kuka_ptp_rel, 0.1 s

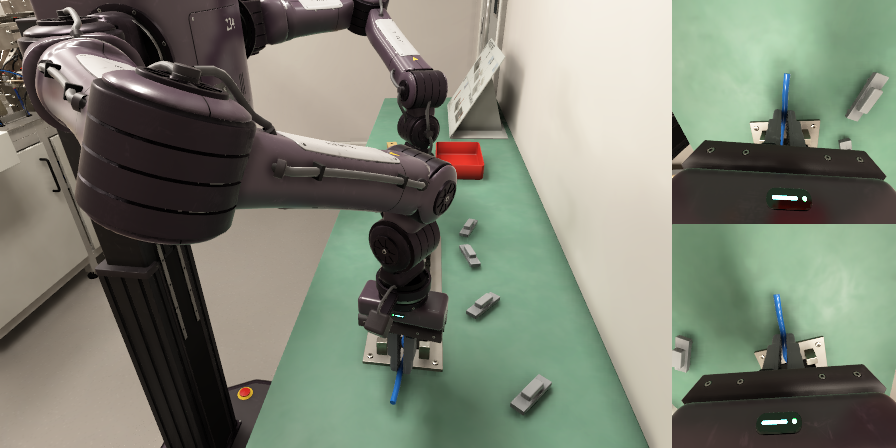R joints 89 47 -113 107 -67 -8 68, 427 -208 34, 0 0 -100, -99 17 0, 7. L joints 94 46 -120 107 -63 -5 51, 426 212 35, -1 0 -100, 99 -13 -1, 7. Torso joints 805. Base. Camera 453 -666 524, -20 85 -49, 98 20 -6

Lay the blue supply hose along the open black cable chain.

R: PTP_REL {A1 -0.20, A2 -0.19, A3 -0.29, A4 -0.35, A5 0.43, A6 -0.09, A7 -0.18}
R: GRIP(0.0)
L: PTP_REL {A1 -0.41, A2 -0.24, A3 -0.18, A4 -0.35, A5 0.41, A6 -0.33, A7 -0.14}
L: GRIP(0.1)
